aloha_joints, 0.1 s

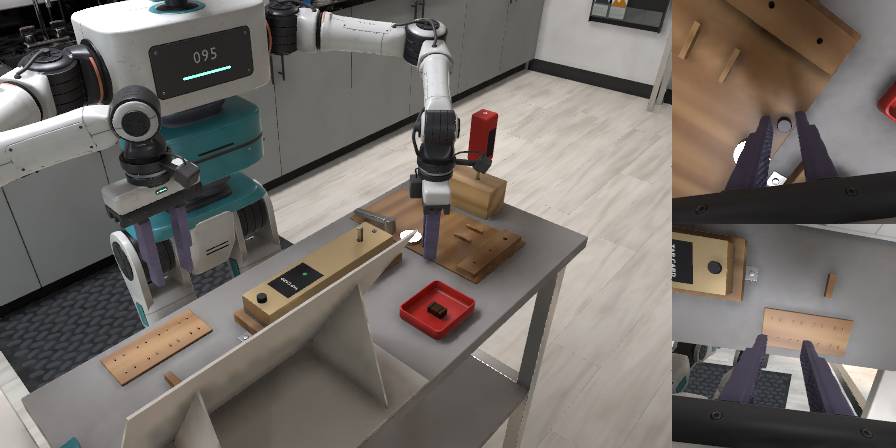R joints 81 56 -72 121 -88 102 -120, 381 -232 148, 0 0 -100, 7 -100 0, 40. L joints 84 45 -98 91 -95 78 -87, 500 247 18, 0 0 -100, 72 -69 0, 28. Torso joints 391. Base. Camera 1088 -489 696, -64 53 -55, 65 76 -2
[1.469, 0.785, -1.703, 1.585, -1.650, 1.364, -1.525, 0.22, 1.420, 0.981, -1.250, 2.118, -1.540, 1.782, -2.088, 0.31, 0.391, 0.000, 0.000, 0.000]

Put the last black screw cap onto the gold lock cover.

[1.469, 0.785, -1.703, 1.584, -1.650, 1.364, -1.526, 0.00, 1.420, 0.981, -1.250, 2.118, -1.540, 1.782, -2.088, 0.31, 0.391, 0.000, 0.000, 0.000]
